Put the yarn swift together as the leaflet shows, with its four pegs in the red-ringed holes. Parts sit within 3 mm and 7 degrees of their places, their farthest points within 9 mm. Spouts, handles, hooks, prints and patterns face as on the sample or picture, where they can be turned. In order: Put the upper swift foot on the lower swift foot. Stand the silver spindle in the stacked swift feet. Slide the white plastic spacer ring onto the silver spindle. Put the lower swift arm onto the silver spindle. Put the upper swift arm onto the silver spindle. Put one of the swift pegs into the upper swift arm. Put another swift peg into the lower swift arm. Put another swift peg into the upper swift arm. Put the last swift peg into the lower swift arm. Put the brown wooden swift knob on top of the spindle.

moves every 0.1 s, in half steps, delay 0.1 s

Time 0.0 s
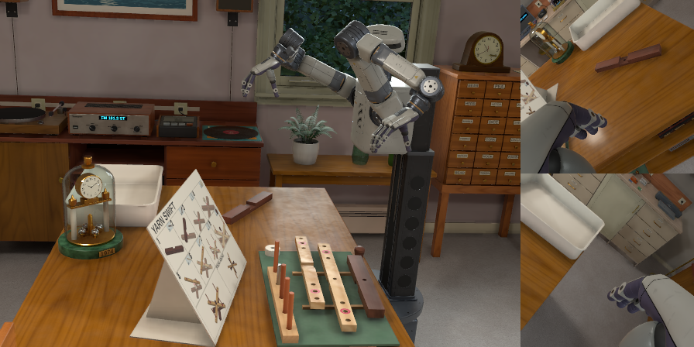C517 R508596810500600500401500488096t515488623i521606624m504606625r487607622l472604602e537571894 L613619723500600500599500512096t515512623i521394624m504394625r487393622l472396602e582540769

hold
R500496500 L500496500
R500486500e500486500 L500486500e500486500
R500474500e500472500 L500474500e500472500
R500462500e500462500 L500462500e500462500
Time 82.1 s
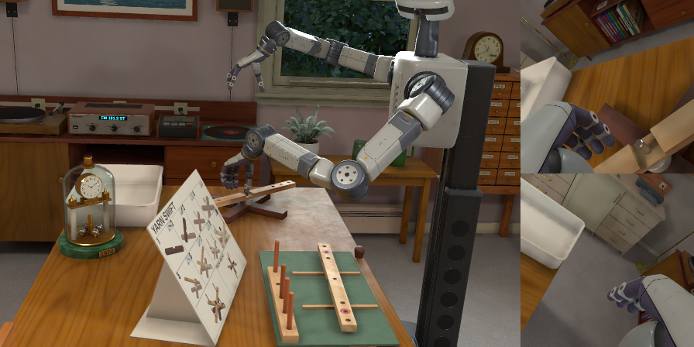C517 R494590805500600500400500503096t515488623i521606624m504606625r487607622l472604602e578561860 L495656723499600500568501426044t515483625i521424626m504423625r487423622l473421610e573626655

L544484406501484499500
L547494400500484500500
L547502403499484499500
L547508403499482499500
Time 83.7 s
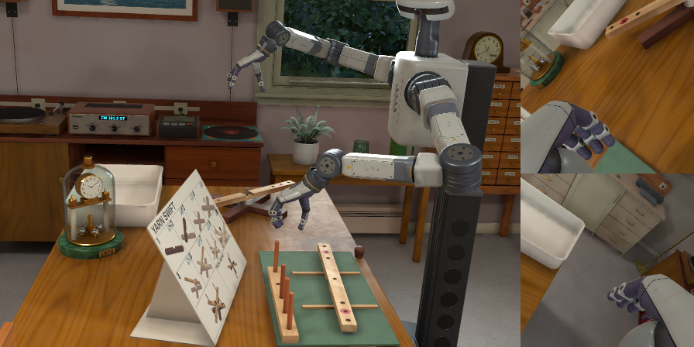C517 R494589805500600500400500503096t515488623i521606624m504606625r487607622l472604602e578561860 L533656642499600500594501467044t515483625i521424626m504423625r487423622l473421610e632598603

L548508399500482500500
L548508399499482499500
L547510400499482499500
L545510405499484499500
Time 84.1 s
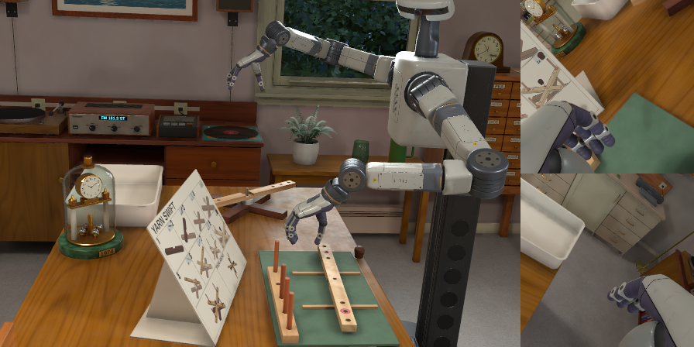C517 R494589805500600500400500503096t515488623i521606624m504606625r487607622l472604602e578561860 L544658622500600501598501480044t515483625i521424626m504423625r487423622l473421610e648602607

L547510403499484499500
L547512403499482499500
L544516409500484500500
L537520419500486500500e517502508
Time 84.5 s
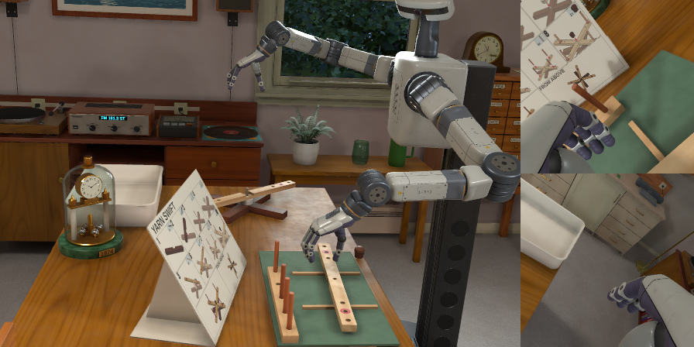C517 R494589805500600500400500503096t515488623i521606624m504606625r487607622l472604602e578561860 L554660601500600500600500492044t515483625i521424626m504423625r487423622l473421610e658605611

L525522443499490499500
L512522470499494499500
L504514490
hold
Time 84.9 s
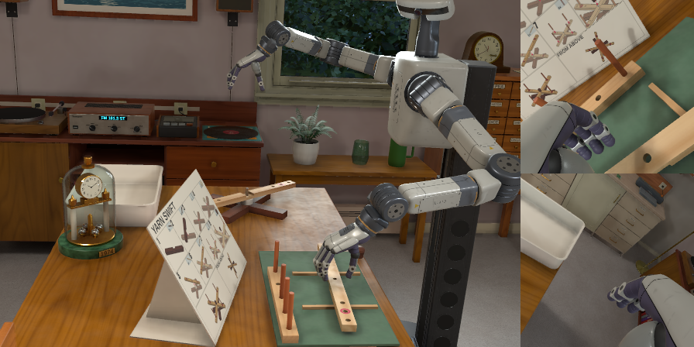C517 R494589805500600500400500503096t515488623i521606624m504606625r487607622l472604602e578561860 L559664589500600500600500500044t515483625i521424626m504423625r487423622l473421610e660605612

hold
L501508501t500499500i500501500m500501500r500501500l500501500
L500516500
L500526500
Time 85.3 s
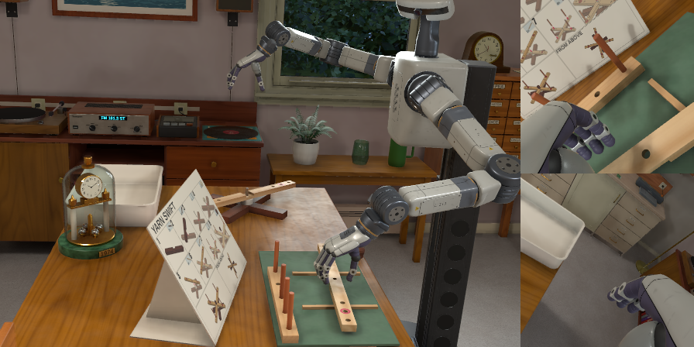C517 R494589805500600500400500503096t515488623i521606624m504606625r487607622l472604602e578561860 L560666588500600500600500500044t515482625i521424626m504424625r487424622l473421609e660606613

L499530501t500494500i500506500m500505500r500505500l500503500
L500528500i500507500l500503500
L500518500i500507500m500505500r500505500l500503500
L500508500t500495500i500507500m500505500r500505500l500503500
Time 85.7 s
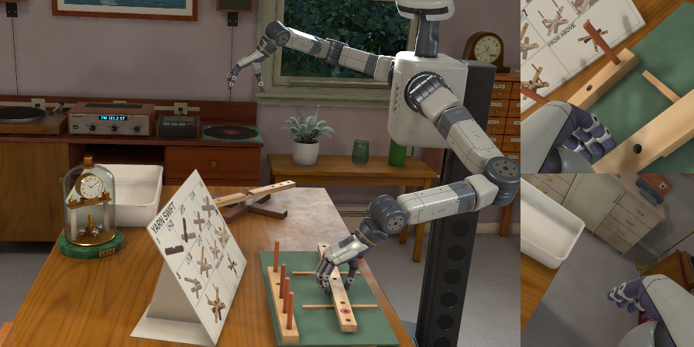C517 R494589805500600500400500503096t515488623i521606624m504606625r487607622l472604602e578561860 L560672588501600500600499500033t515478625i521430626m504428625r487428622l473424609e659608613

Lt500499500i500507500m500505500r500505500l500503500
L500502500t500501500i500501499m500505500r500505500l500504500
Lm500505500r500505500l500504500
Lm500505500r500505500l500504500
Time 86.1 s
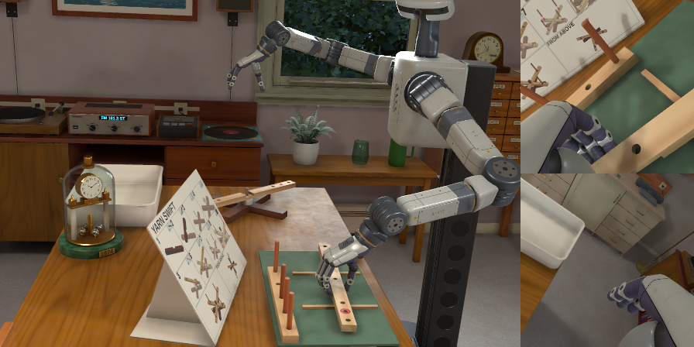C517 R494589805500600500400500503096t515488623i521606624m504606625r487607622l472604602e578561860 L560672588500600500600500500030t515479625i521433626m504434625r487434622l473428609e659608613

Lt500492498i500506499m500500499r500505500l500509500
Lt501482496i499510498m500501499r501502500
Lt502474493i499513497m500503498r501503499
Lt502474493i499513497m500505498r501504499
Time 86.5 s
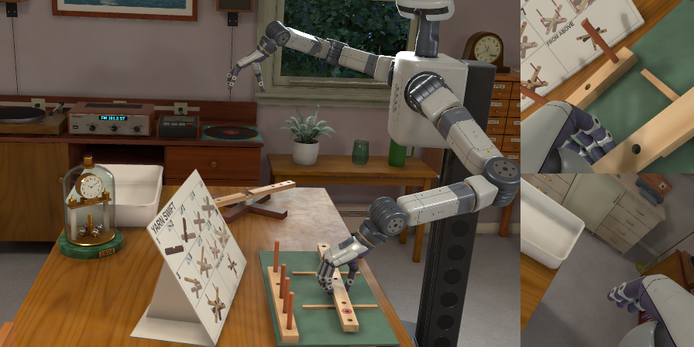C517 R494589805500600500400500503096t515488623i521606624m504606625r487607622l472604602e578561860 L560672588500600500600500500028t515478624i521435625m504434625r487436622l473437610e659608613

hold
L500500500t501476493i500514496
L500490500500498500500
L497476506r500505498
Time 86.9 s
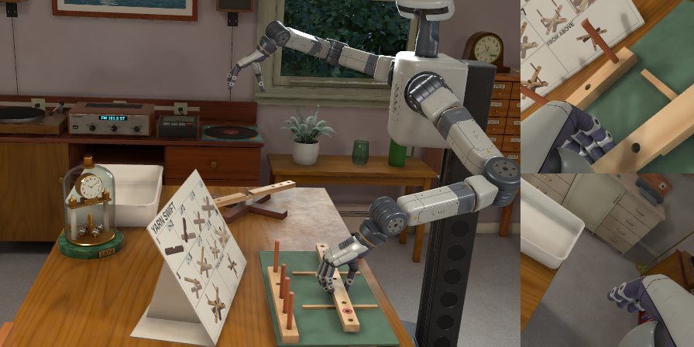C517 R494589805500600500400500503096t515488623i521606624m504606625r487607622l472604602e578561860 L560672588500600500600500500027t516477624i521434626m503435625r488436622l473438609e659608613

L486462526499494501500
L475456554500490500500
L464462577500488500500
L456470591501486501500r501503499
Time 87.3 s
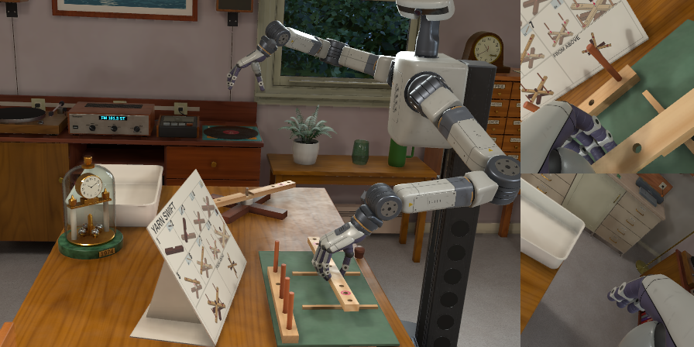C517 R494589805500600500400500503096t515488623i521606624m504606625r487607622l472604602e578561860 L556665596500600500600500506027t516477624i522434626m503435625r487437622l473438609e660607613

L453480597503486500500
L453484600503486500500
L455486598503486500500
L455488598501484501500
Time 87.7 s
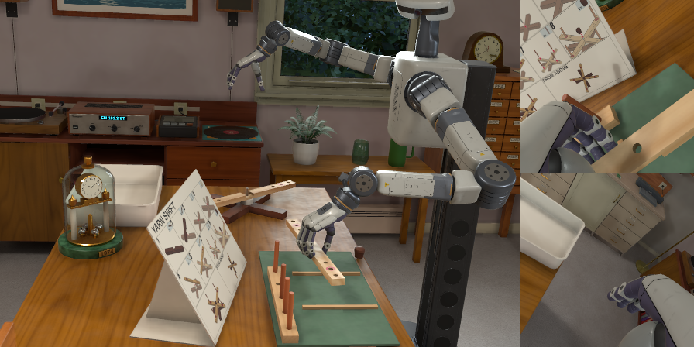C517 R494589805500600500400500503096t515488623i521606624m504606625r487607622l472604602e578561860 L546661617500600500599500516027t516477624i522434626m503435625r488436622l473438609e654610613

L455488598501484501500
L453488600503486500500
L455490598503486500500
L456490597503486500500
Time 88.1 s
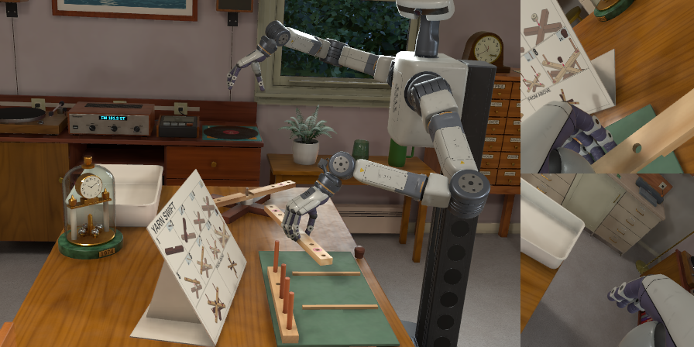C517 R494589805500600500400500503096t515488623i521606624m504606625r487607622l472604602e578561860 L537658638500600501596500527027t516477624i522434626m503435625r488436622l473438609e640617614

L456488597501486501500
L455486598501486501500
L452488598501486501500t500477493i499515495m501504499
L452488598501486501500
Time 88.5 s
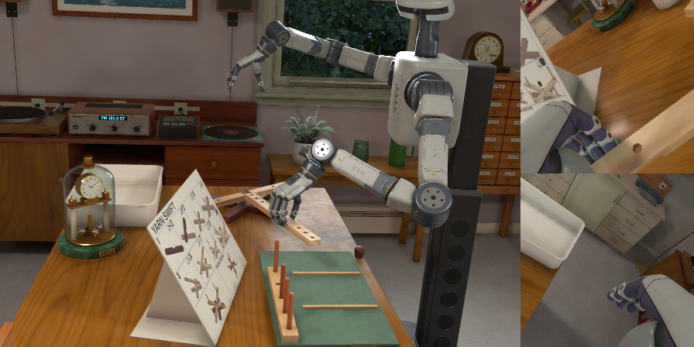C517 R494589805500600500400500503096t515488623i521606624m504606625r487607622l472604602e578561860 L527656659499600502593500537027t516477624i522434626m504435625r488436622l473438609e622629623

L455488598501486501500
L455488598501486499500
L455488601501486499500
L455488598501486501500
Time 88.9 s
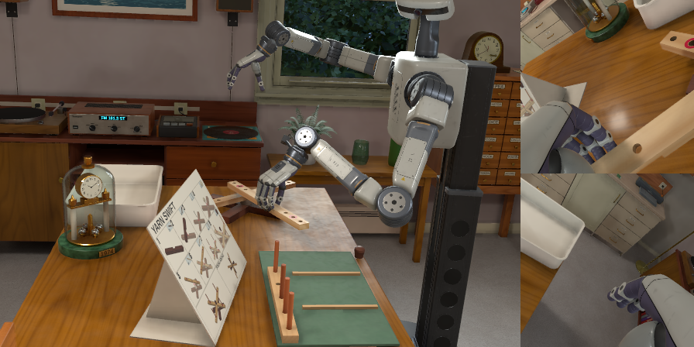C517 R494589805500600500400500503096t515488623i521606624m504606625r487607622l472604602e578561860 L517654680499600502588500547027t516477624i522435626m504435625r488436622l473438609e603638641

L455488598501486501500
L456488597501486501500
L457490598501486501500
L460494598501486501500e445482588
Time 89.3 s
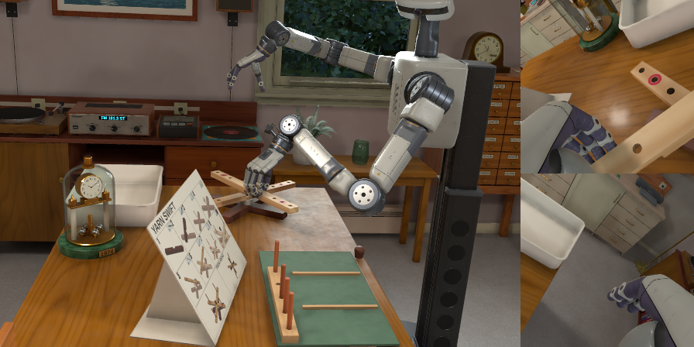C517 R494589805500600500400500503096t515488623i521606624m504606625r487607622l472604602e578561860 L507651701498600503583500556027t516477624i522435626m504435625r488436622l473438609e587640662

L466498595501486501500
L474504581500488500500
L492512554500492500500
L507516527501496501500
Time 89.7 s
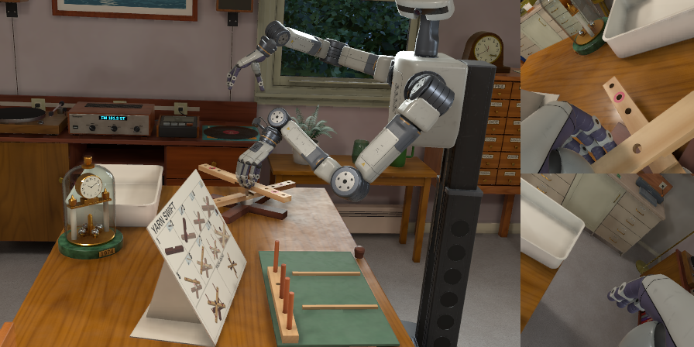C517 R494590805500600500400500503096t515488623i521606624m504606625r487607622l472604602e578561860 L501652720498600502577500564027t516477624i522435626m504435625r488436622l473438609e577636680

L509512508
hold
hold
hold
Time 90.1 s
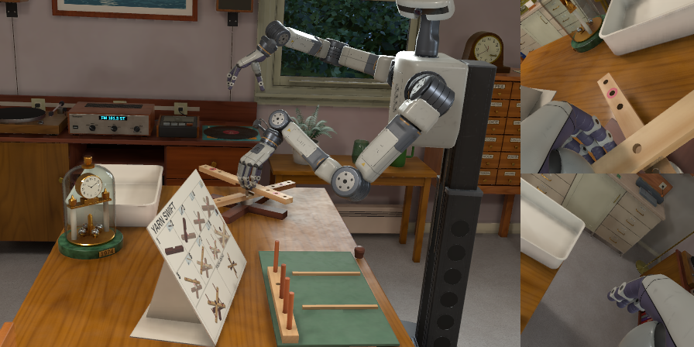C517 R494589805500600500400500503096t515488623i521606624m504606625r487607622l472604602e578561860 L502654722497600503576500565027t515477624i522435626m504435625r488436622l473438609e578637683

L507502504500502503500
L514504511500504503500
L517504514
L516504513
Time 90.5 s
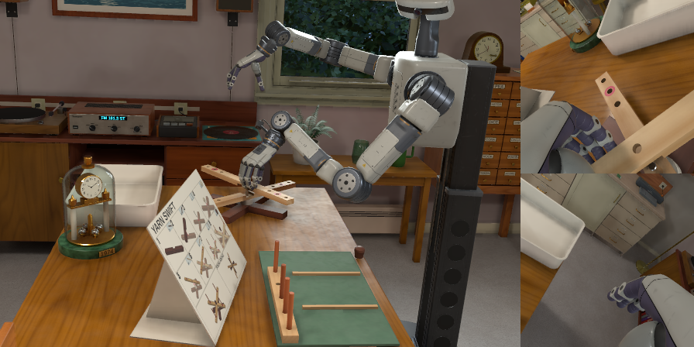C517 R494589805500600500400500503096t515488623i521606624m504606625r487607622l472604602e578561860 L503654723496600503577501563027t515477624i522435626m504435625r488436622l473438609e579638683

L510506507
L504510504
L501518501
L500524500
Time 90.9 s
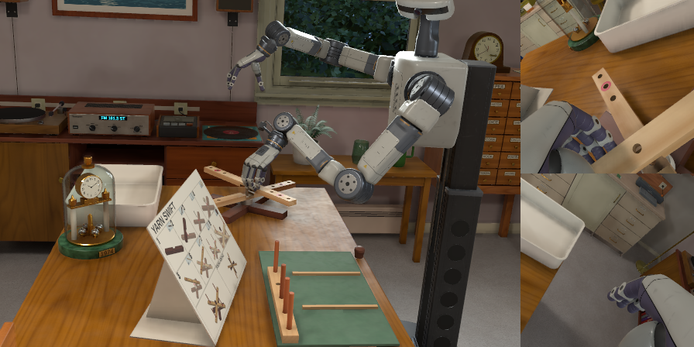C517 R494590805500600500400500503096t515488623i521606624m504606625r487607622l472604602e578561860 L505656725496600503578501563027t515477624i522435626m504435625r488436622l473438609e581639683

L500520500
L500512500
L500506500
hold
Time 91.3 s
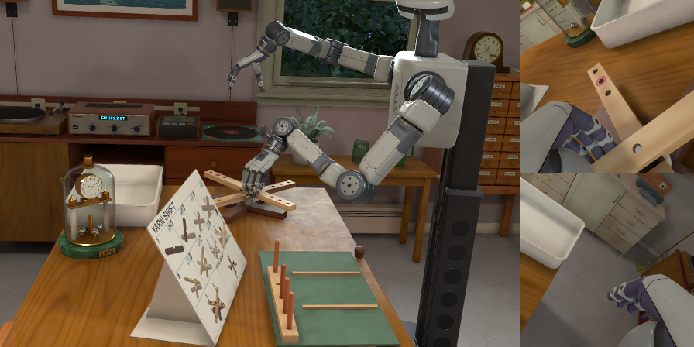C517 R494589805500600500400500503096t515488623i521606624m504606625r487607622l472604602e578561860 L505660725496600503577501563027t515477624i522435626m504435625r488436622l473438609e582640683

hold
L501504499500500503500
L501510499
L501512499
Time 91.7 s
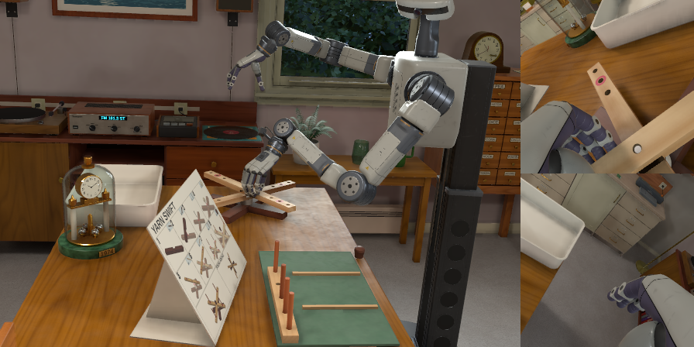C517 R494590805500600500400500503096t515488623i521606624m504606625r487607622l472604602e578561860 L505661725495600503577502563027t515477624i522435626m504435625r488436622l473438609e582640683

L500514500
L500514500499500499500
L500514500
L500510500
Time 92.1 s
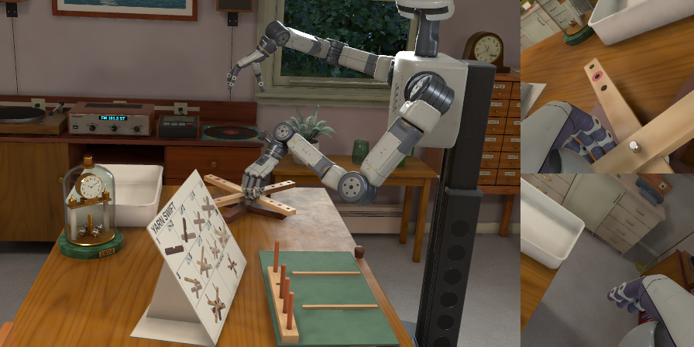C517 R494590805500600500400500503096t515488623i521606624m504606625r487607622l472604602e578561860 L505664725496600502578502563027t515477624i522435626m504435625r488436622l473438609e584641683

L500508500t500483496i499512496m500503499r500503499
Lt500494499i500504499m500501500r500501500
L501502501499500499500t500501500i500499500m500499500r500499500l500499500
Lt500503500i500497500m500497500r500497500l500496500e494498494
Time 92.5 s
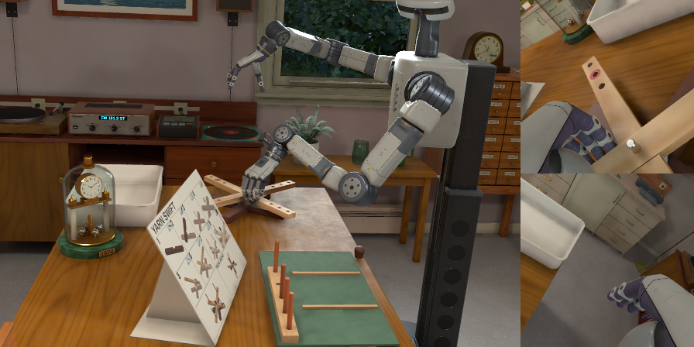C517 R494589805500600500400500503096t515488623i521606624m504606625r487607622l472604602e578561860 L505665725496600502578502563028t515478624i522434626m504434625r488436622l473438609e584641683

L500502500500500500500t500505500i500495500m500495500r500495500l500494500
Li500492500m500493500r500491500l500490500
Lt500502500i500494500l500490500
Lt500499500l500492500
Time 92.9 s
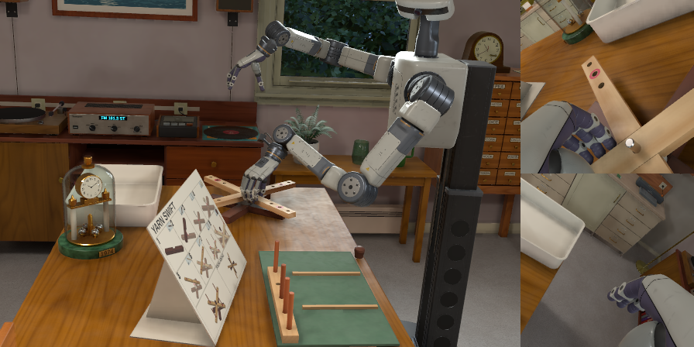C517 R494590805500600500400500503096t515488623i521606624m504606625r487607622l472604602e578561860 L505666725496600502578502563039t515482625i522427626m504428625r488428622l473430610e583641682

Lt500498500i499500500
hold
hold
Rt505503501i500503499
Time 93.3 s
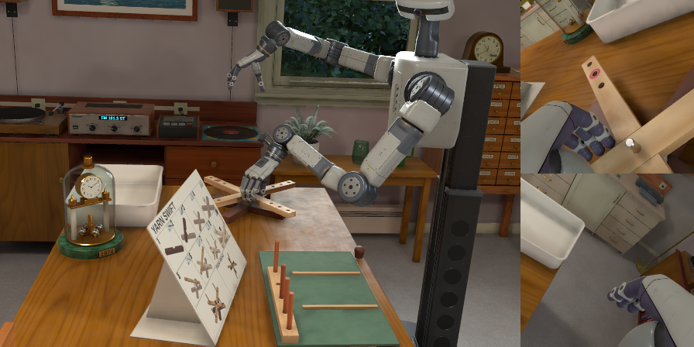C517 R494589805500600500400500503096t515488623i521606624m504606625r487607622l472604602e578561860 L505666725496600502578502563039t516481624i521426626m504426625r488426622l473424610e583641682

Rt534524502i501513494m500508499r500503499
Rt557554489i503522488m500522494r499512496l498504497
Rt553580469i505532477m500535486r497525488l494507495
Rt516589453i505526479m500532484r496528484l491513489
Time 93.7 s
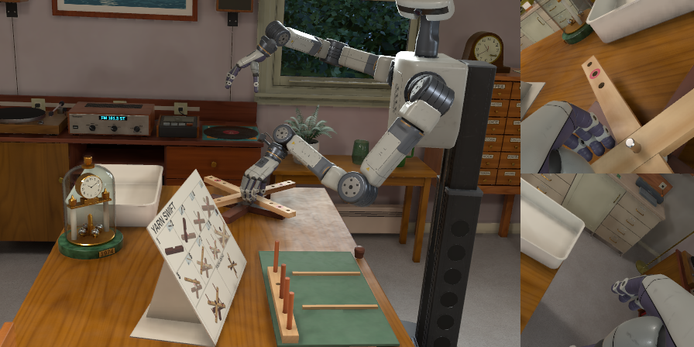C517 R494589805500600500400500503085t561521621i523621617m504621622r487614619l471605602e578561860 L505666725496600502578502563039t516481624i521426626m504426625r488426622l473424610e583641682

Rt486567461i503514487m501522486r497520486l490516486
Ri501504495m501513489r498511491l493511489
Rt489510496i499498502m500505495r499504496
Rt496495505i493479516m499481513r500493506l499501499
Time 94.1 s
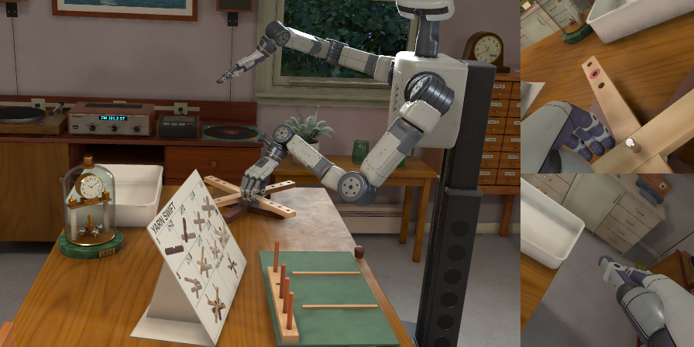C517 R494589805500600500400500503029t560601576i526638603m505652604r483641603l461618591e578561860 L505666725496600502578502563039t516481624i521426626m504426625r488426622l473424610e583641682

Rt494480511i490447525m499431520r502454519l502480511
Rt483467511i493423519m501400489r505413500l510440508
Rt471457502i498434505m502417459r506414462l516424480
Rt470461493i500463497m502460455r505448446l512445459
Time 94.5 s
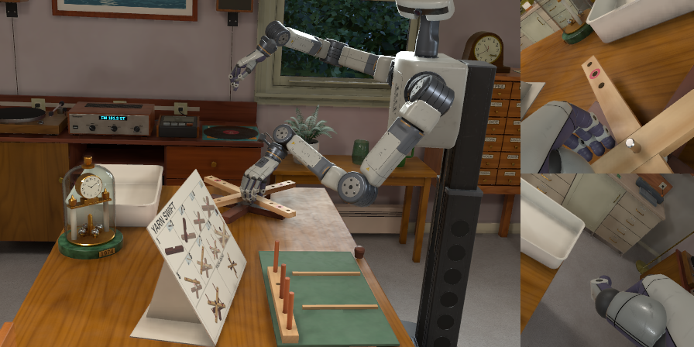C517 R494589805500600500400500503000t548578588i517572629m504564613r486572616l468577604e578561860 L505666725496600502578502563039t516481624i521426626m504426625r488426622l473424610e583641682

Rt479474493i500488497r502485461l509479461
Rt491489496i500498499m501498493
Rt496497497m501500495
R497506497t497498498l500500498 L500492500
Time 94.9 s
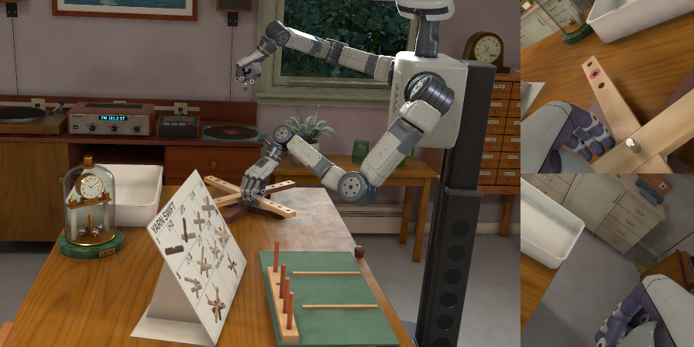C517 R494589805500600500400500503000t523546582i517548624m506543578r490540567l477538561e578561860 L505666725496600502578502563039t516481624i521426626m504426625r488426622l473424610e583641682

R491514489500504500500 L500482500
R481532476500508500500t498499499 L501466487500504500500t500497500i500503500r500505500l500505500
R470552462500512500500 L505454466499508499500t500489499i500506499m500502500
R461568451500514500500 L508454438499512499500t500496500i500503500m500501500
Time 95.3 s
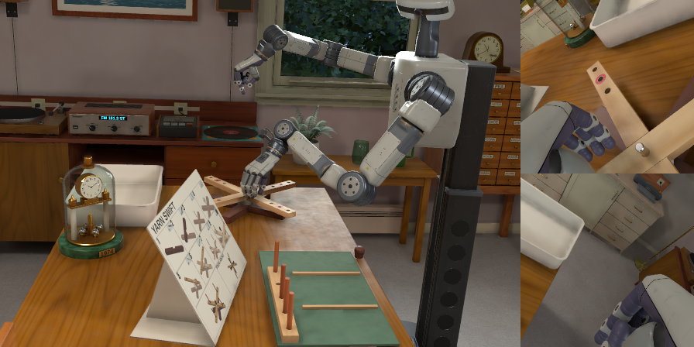C517 R491594802500600500400500507000t521544581i517548624m507544575r490540566l477538560e575562858 L506660723496600502579502562037t516479624i521428626m504426625r488428622l473426610e582640681

R455578443500516500500 L512462414497516500500t500489497i500506498m500504499
R453582443500518500500 L514474399497518500500t500499500i500501500m500501500
R453584440501518501500 L514480394497518500500t500491498i500505499m500503499e531492399
R454584441501518501500 L514484394499518499500t500502501i500499501m500500501
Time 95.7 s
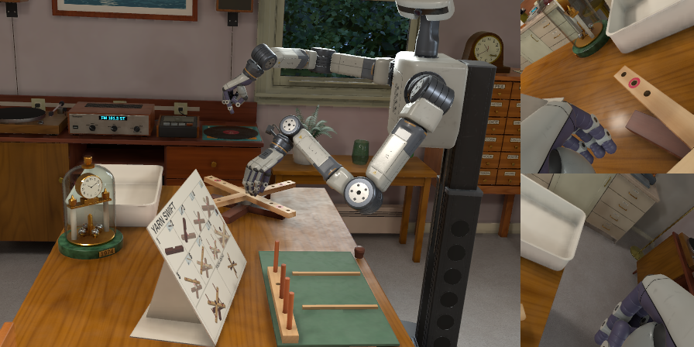C517 R482611790501600500402501519000t521544581i517548624m507544575r490540566l477538560e565567848 L508653704496600500585503552025t516471623i521433625m504429625r488431622l473429610e585640667

R454582441500518500500 L514486397500516500500t499505501i500498500m500502500
R457584444499518501500 L514488397499516501500i500497501
R461586442500518503500 L516486395497518500500m500501500
R468590444501518501500 L517486394497518500500
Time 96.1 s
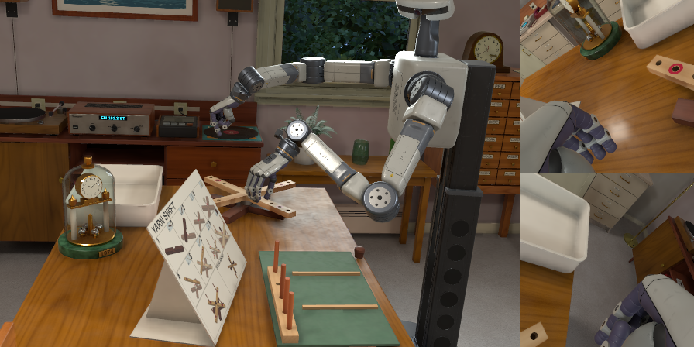C517 R472629778500600500405501532000t521544581i517548624m507544575r490540566l477538560e556575832 L511650682496600499591504541028t515474624i521431625m504431625r488431622l473429610e594637646

R478592445500518500500 L514486394497518500500e554460410
R492594453500518500500 L514488394497518500500e556452414
R509592465501514501500 L516486395499516501500
R517576477500508503500 L516486398500516500500
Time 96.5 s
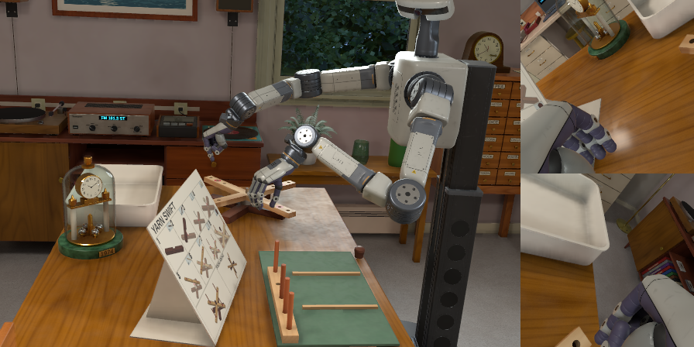C517 R468649767501600500410501544000t521544581i517548624m507544575r490540566l477538560e551585814 L515647659496600498596504528029t515475624i521431626m504431625r488431622l473429610e606629627

R511554491 L516486398497518500500
R504536499 L514486397497518500500
R501526501 L516488395499516501500
R500516500 L514488394499516501500
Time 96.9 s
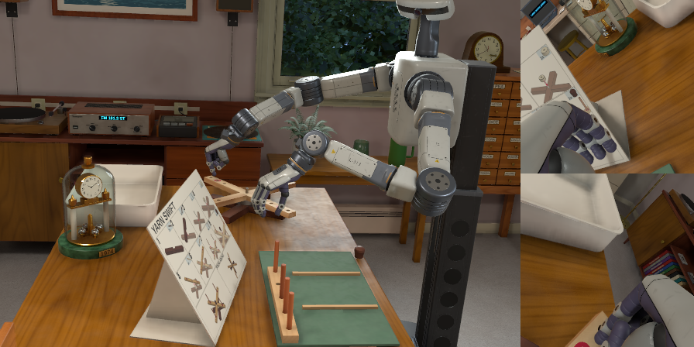C517 R471660765500600500411500546000t521544581i517548624m507544575r490540566l477538560e552591810 L518644636495600497599505515029t515475624i521431626m504431625r488431622l473429610e619617614

R500506500 L516490395499516501500
L514492399499516501500
R500500500 L514500405499516501500
L510508429497512500500
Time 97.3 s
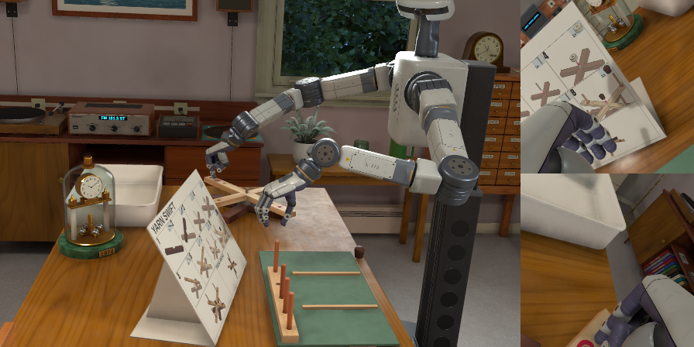C517 R471662765500600500411500546000t521544581i517548624m507544575r490540566l477538560e552592809 L521642614494600497600506503029t515475624i521431626m504431625r488431622l473429610e629606607

L505516458497508500500
L503516483
L501508496
hold
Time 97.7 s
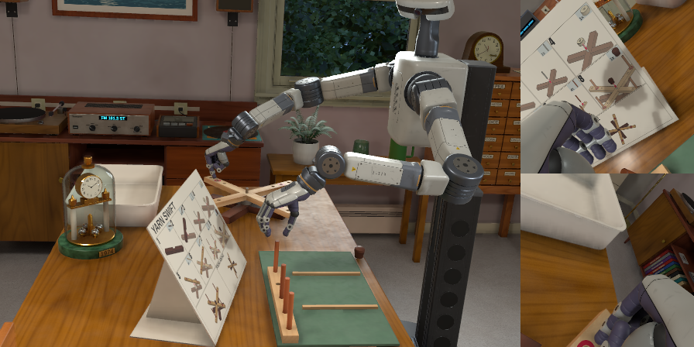C517 R471662765500600500411500546000t521544581i517548624m507544575r490540566l477538560e552592809 L522645606494600497600506497029t515475624i521431626m504431625r488431622l473429610e631605606

hold
hold
L501512501t500496500i500505500m500505500r500505500l500505500
L501528501
L501546501t500499500i500502500m499500500
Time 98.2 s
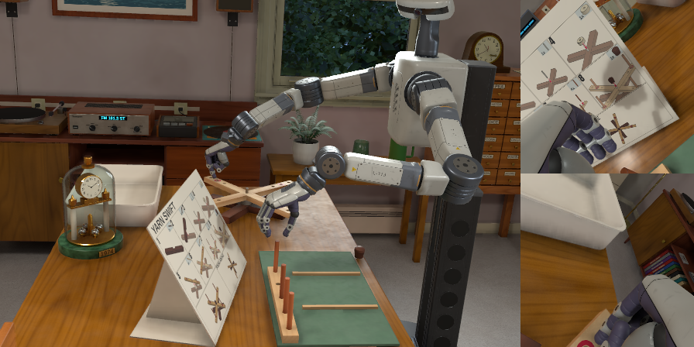C517 R471662765500600500411500546000t521544581i517548624m507544575r490540566l477538560e552592809 L522646606494600496600506497027t515474624i521432626m504432625r488431622l473430610e631606606

L500554500t501495499i500503499m500501500
L500546500t500501500i500501500
L500532500t500496499i500504499r500505500l500505500
L501518501t500498501i500504500m500504500l500506500
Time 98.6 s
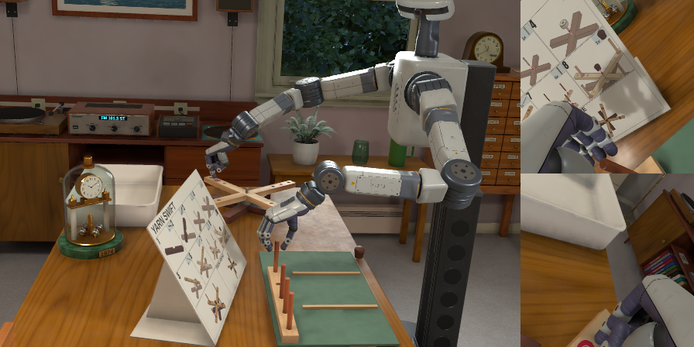C517 R471662765500600500411500546000t521544581i517548624m507544575r490540566l477538560e552592809 L522655606494600496600506497019t515470624i521436625m504434625r488435622l473433610e631610608

L500508500i500505500m500505500r500506500l500506500
L500502500t500497501m500505500r500506500l500506500
Lt500495500i500504500m500505500r500506500l500506500
L500502500t500494500i500505500m500505500r500506500l500506500
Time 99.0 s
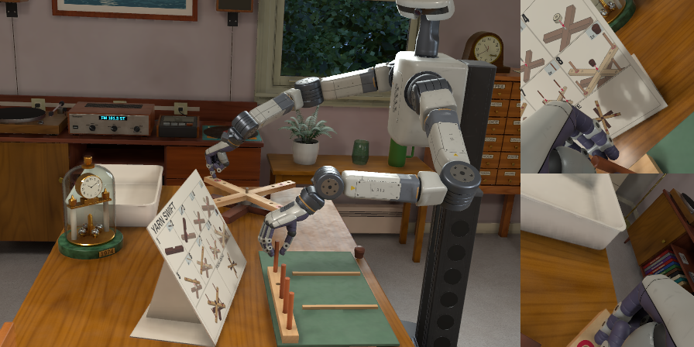C517 R471662765500600500411500546000t521544581i517548624m507544575r490540566l477538560e552592809 L522658606494600496600506498013t515468625i521441625m504439625r488442622l472441610e631611609

Lt500494500i500505500m500505500r500505500
Lt500500499i500505500m500505500
Lt500500499i500500499m500505500
Lt500494498i500503499m500500499r500502500l500503499
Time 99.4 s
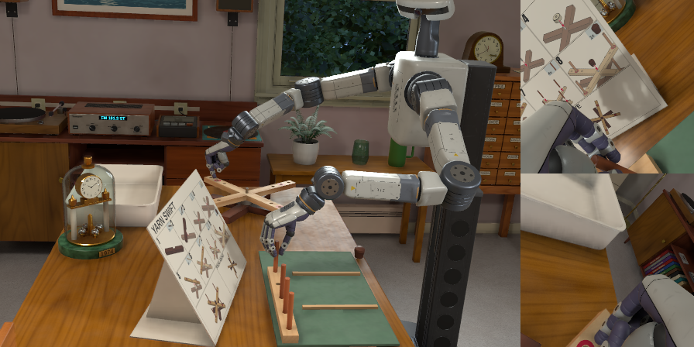C517 R471662765500600500411500546000t521544581i517548624m507544575r490540566l477538560e552592809 L522658606494600496600506498005t515465625i521445626m504445626r488449622l472446610e631611609

Lt501488497i500504498m500500499
L501498499t501486497i500505499
L500488500t501488497m500502499
L499476501i499506498
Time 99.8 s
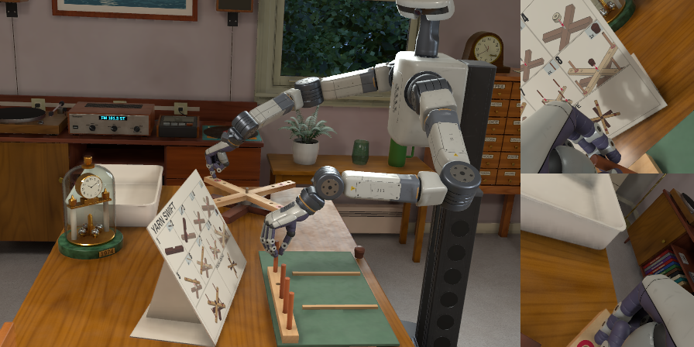C517 R471662765500600500411500546000t521544581i517548624m507544575r490540566l477538560e552592809 L523658606494600496600506498003t515463625i521445626m504445625r488450622l472449609e631611609

L497460500500502500500t501489497i499508497m500504498
L500452506500504500500t501488496
L502450530500512500500i500508497
L504458557500520500500t501488496
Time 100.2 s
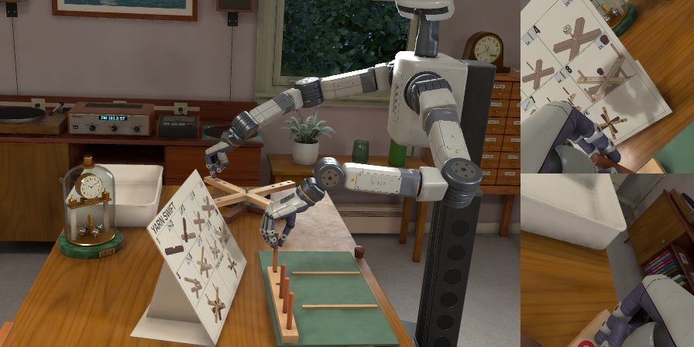C517 R471662765500600500411500546000t521544581i517548624m507544575r490540566l477538560e552592809 L522651607494600496600506496002t515462625i521445626m504445625r488451622l472449609e631608607

L504470582501526499500
L504480596501530499500
L506486603500532500500
L506492603500532500500
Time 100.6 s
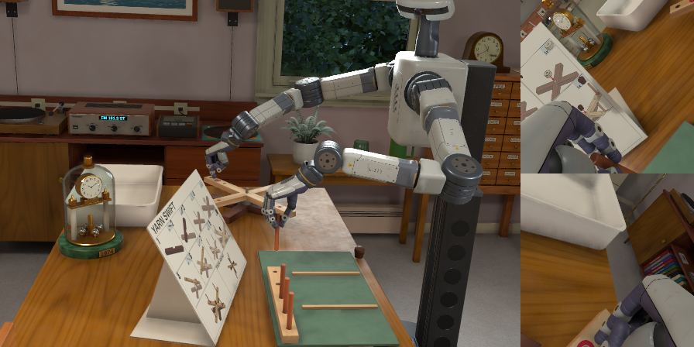C517 R471662765500600500411500546000t521544581i517548624m507544575r490540566l477538560e552592809 L523644623493600498597506478002t515462625i522445626m504445625r488451622l472449609e630605606

L506494603501532501500
L504494605503532500500
L504494605501532499500
L504494605500532500500
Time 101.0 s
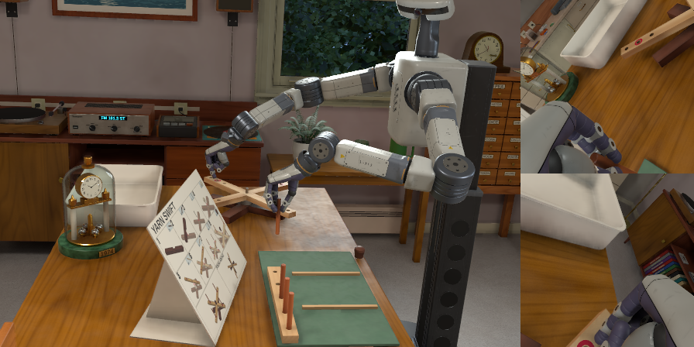C517 R471662765500600500411500546000t521544581i517548624m507544575r490540566l477538560e552592809 L524642645493600499589506456002t515462625i522445626m504445625r488451622l472449609e625605606

L506494603501532501500
L504494605503532500500
L503496603501532499500
L503496603500530500500
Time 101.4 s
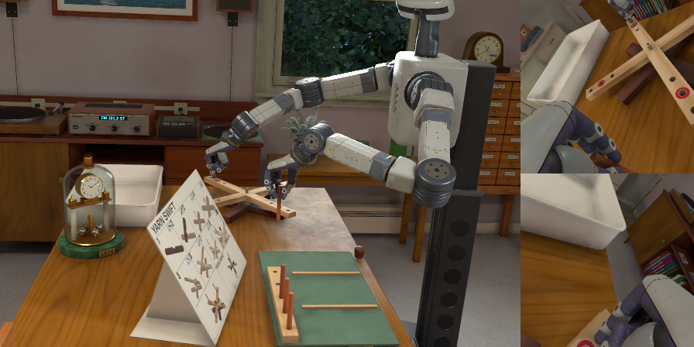C517 R471662765500600500411500546000t521544581i517548624m507544575r490540566l477538560e552592809 L525641668493600501576506436002t515462625i522445626m504445625r488451622l472449609e615611610

L504496605500532500500e443544547
L506498603500532500500
L505504595500528500500
L505508581501524501500
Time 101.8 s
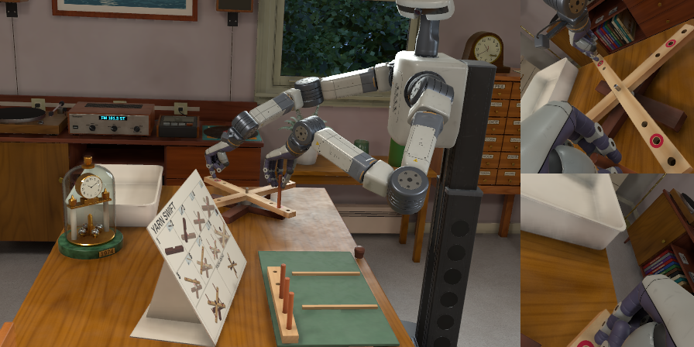C517 R471662765500600500411500546000t521544581i517548624m507544575r490540566l477538560e552592809 L526640690493600502559506420002t515462625i522445626m504445625r488451622l472449609e602619620

L504514554503518500500
L503518525501510499500
L503512508
L501504501
